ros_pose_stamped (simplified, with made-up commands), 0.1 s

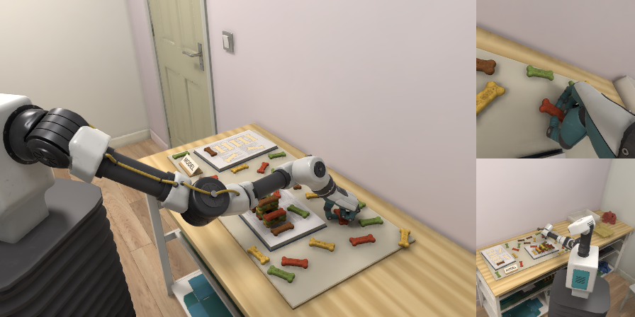R 401 -751 4, 0 -1 -100, 34 -94 1, 7, tips 18 31 106, 18 63 107, 6 44 67, -10 40 59, -22 40 53. Base. Camera -491 -750 734, 81 29 -51, 31 -95 -5
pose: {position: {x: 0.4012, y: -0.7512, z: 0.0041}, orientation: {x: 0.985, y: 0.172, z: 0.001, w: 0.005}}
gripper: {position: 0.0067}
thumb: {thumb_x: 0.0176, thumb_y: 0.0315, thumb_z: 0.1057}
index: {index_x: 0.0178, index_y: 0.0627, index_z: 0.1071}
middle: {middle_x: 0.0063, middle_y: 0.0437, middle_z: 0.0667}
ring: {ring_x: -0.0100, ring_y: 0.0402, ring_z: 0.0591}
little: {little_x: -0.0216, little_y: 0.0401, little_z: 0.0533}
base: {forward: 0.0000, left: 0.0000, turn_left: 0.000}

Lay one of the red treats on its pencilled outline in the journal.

pose: {position: {x: 0.4010, y: -0.7508, z: 0.0067}, orientation: {x: 0.985, y: 0.171, z: -0.003, w: 0.002}}
gripper: {position: 0.0026}
thumb: {thumb_x: 0.0176, thumb_y: 0.0329, thumb_z: 0.1050}
index: {index_x: 0.0180, index_y: 0.0591, index_z: 0.1063}
middle: {middle_x: 0.0063, middle_y: 0.0437, middle_z: 0.0647}
ring: {ring_x: -0.0101, ring_y: 0.0403, ring_z: 0.0584}
little: {little_x: -0.0211, little_y: 0.0399, little_z: 0.0534}
